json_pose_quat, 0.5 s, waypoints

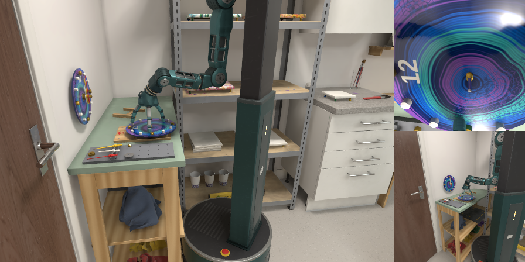R 323 248 912, 8 2 -100, -97 -22 -8, 148, tips 0 -86 152, 74 43 151, -74 43 151. Base. Camera -448 1109 1330, 47 -80 -38, -86 -50 0
{"arm": {"position": [0.323, 0.248, 0.912], "rotation": [0.030, -0.780, 0.624, -0.024], "gripper": 0.148, "thumb": [0.000, -0.086, 0.152], "index": [0.074, 0.043, 0.151], "middle": [-0.074, 0.043, 0.151]}, "base": [0.000, 0.000, 0.000]}

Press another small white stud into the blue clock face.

{"arm": {"position": [0.308, 0.228, 0.926], "rotation": [0.001, -0.781, 0.624, 0.001], "thumb": [0.000, -0.082, 0.153], "index": [0.072, 0.042, 0.152], "middle": [-0.073, 0.042, 0.152]}}
